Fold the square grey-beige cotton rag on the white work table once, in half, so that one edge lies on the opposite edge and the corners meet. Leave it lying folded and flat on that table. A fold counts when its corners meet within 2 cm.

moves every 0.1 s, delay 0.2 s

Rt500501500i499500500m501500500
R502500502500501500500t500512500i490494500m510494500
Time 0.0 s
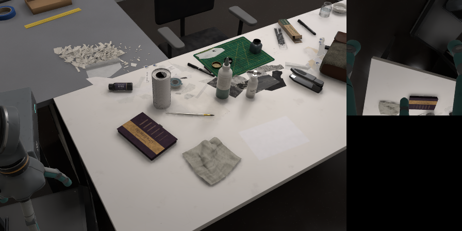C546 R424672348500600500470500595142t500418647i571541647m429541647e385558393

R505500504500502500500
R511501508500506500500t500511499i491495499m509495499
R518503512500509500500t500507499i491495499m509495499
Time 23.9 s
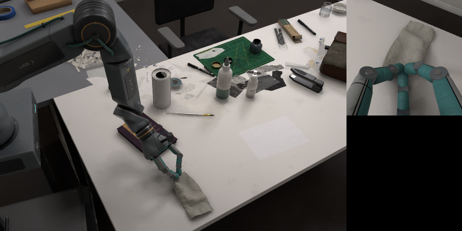C546 R501728407558561447421528446001t500492644i507504643m492502643e452612437

R491501501500502500500
hold
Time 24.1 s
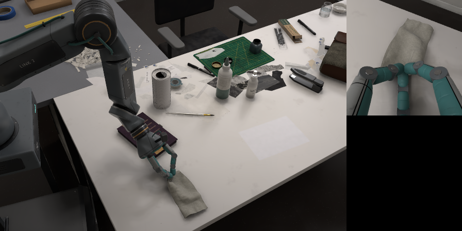C546 R497729408557561445419529448001t500492644i507504643m492502643e451612439

hold
hold
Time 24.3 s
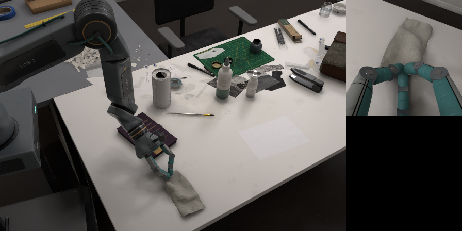C546 R496729408557561445419529449001t500492644i507504643m492502643e451612440

hold
Rt500506497i492496495m510496495
Rt500498500i500500499m502501499
Rt500489502i509506502m492507502
Rt500486503i512507503m488509503
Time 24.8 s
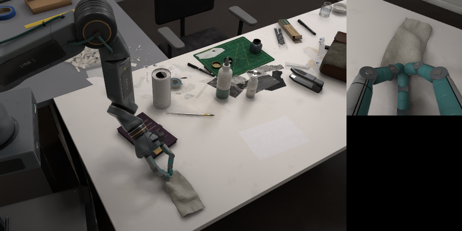C546 R496729408556561444419529449001t500492644i507504643m492502644e451612440

Rt500488502i512507503m488509503
Rt500494501i506504502m493505502
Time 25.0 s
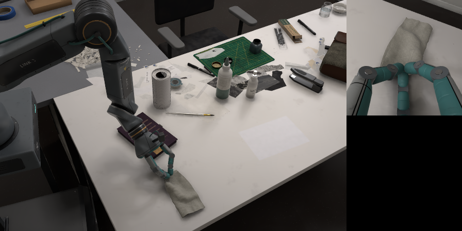C546 R496729408556561444419528449004t500489644i509505644m491504644e451612440

Rm493504502
Rm492505502
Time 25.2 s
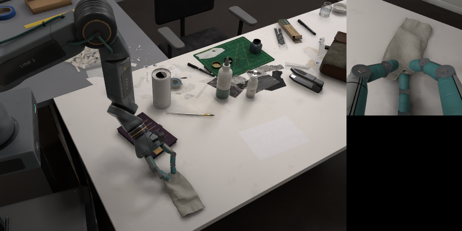C546 R496729408556561444419529449022t500479646i517510646m486508645e451612440

Rm491505503
Rm490505503
R499500500m490506503
R498500501m489506503
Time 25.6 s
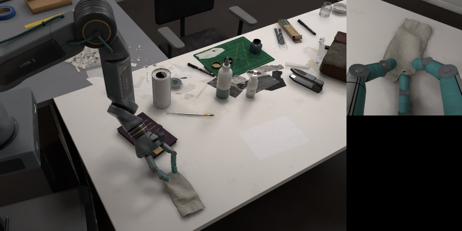C546 R496729408556561444419529449026t500477647i520512647m485509645e451612440

R498499502m488506503
R497498503m488506503
R497497505m488506503
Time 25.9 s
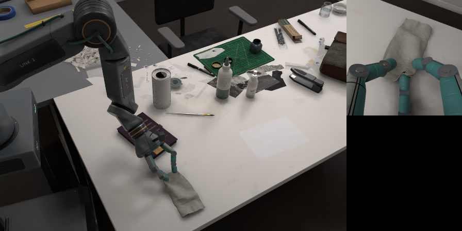C546 R496728408556561444419529449027t500477647i520512647m484510646e451612440

R495495507
R493490511m490505502
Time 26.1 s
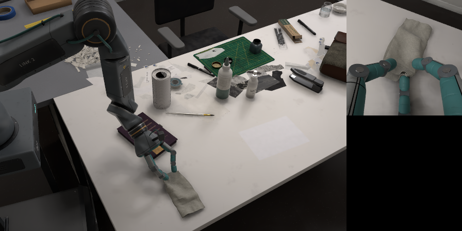C546 R495728408556561444419529449028t500477647i520512647m482511646e451612441

R490484514m492503502
R487476518m497501501
